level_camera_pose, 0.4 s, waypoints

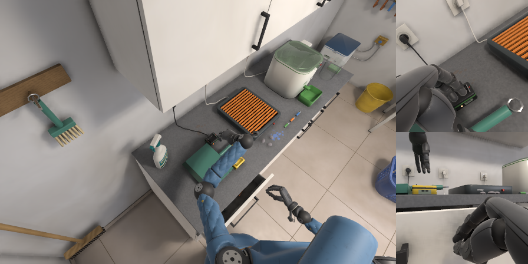R 454 1245 359, -74 57 37, 1 -53 85, 0, tips 16 41 123, 24 52 124, 6 50 124, -13 51 121. L 206 1037 584, 10 99 9, 66 1 -75, 60, tips 17 -8 124, 27 -85 125, 6 -85 125, -16 -85 121. Camera 1405, 2 85 53, 100 -3 0
R614811340426557537501447585000t500500500i500500500m500500500r500500500 L551759396510599509566501425060t500500500i500500500m500500500r500500500

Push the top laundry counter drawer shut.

R607812347427558537502448585000t501504499i500497499m500500499 L552759396510599509566501425061
